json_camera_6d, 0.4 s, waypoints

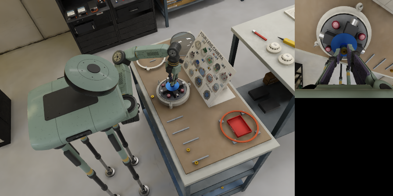R 159 -107 1526, 2 68 73, 67 53 -51, 18. Base. Camera 1312, -14 -59 -80
{"arm": {"position": [0.159, -0.107, 1.526], "rotation": [0.739, -0.505, 0.445, 0.673, 0.532, -0.514], "gripper": 0.018}, "base": [0.000, 0.000, 0.000]}

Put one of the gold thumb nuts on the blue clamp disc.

{"arm": {"position": [0.160, -0.104, 1.525], "rotation": [1.000, 0.010, 0.021, 0.005, 0.799, -0.602], "gripper": 0.010}, "base": [0.000, 0.000, 0.000]}
